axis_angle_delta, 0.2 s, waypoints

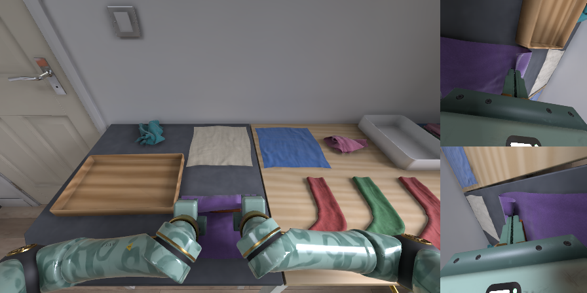R 446 -76 36, 71 -1 -71, -71 -1 -71, 2. L 436 76 32, 69 0 -72, 72 -1 69, 2. Base. Head 0 42. Camera 192 0 501, 74 0 -67, 0 -100 0

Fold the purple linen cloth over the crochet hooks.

right position: -0.3 0.0 -0.4; rotation: 0.15 -0.97 -0.17 0.2; gripper: 0.5
left position: -0.3 0.0 -0.3; rotation: 0.13 -0.99 0.04 0.7; gripper: 0.0
base: 0.0 -0.1 0.0
head: -0.7 0.4
